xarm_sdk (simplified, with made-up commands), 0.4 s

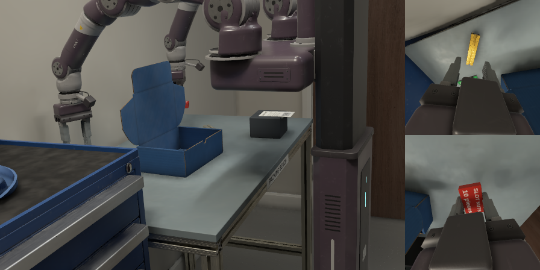R 520 -323 903, 1 0 -100, 40 -92 0, 45. L 577 177 884, -1 0 -100, -42 -91 0, 53. Base. Camera -408 1245 1266, 46 -85 -26, -89 -46 -6
right.set_servo_cartesian([519.9, -323.4, 903.3, 179.8, -0.4, 23.6])
right.set_gripper_position(404)
left.set_servo_cartesian([576.6, 177.3, 884.2, 179.9, 0.7, -24.7])
left.set_gripper_position(476)
base.move(0.0, 0.0, 0.0)

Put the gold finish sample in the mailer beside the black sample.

right.set_servo_cartesian([519.1, -323.3, 904.0, 179.8, -0.4, 23.6])
right.set_gripper_position(390)
left.set_servo_cartesian([579.2, 176.5, 870.1, 179.6, 0.2, -25.4])
base.move(-0.2, -0.1, 0.0)
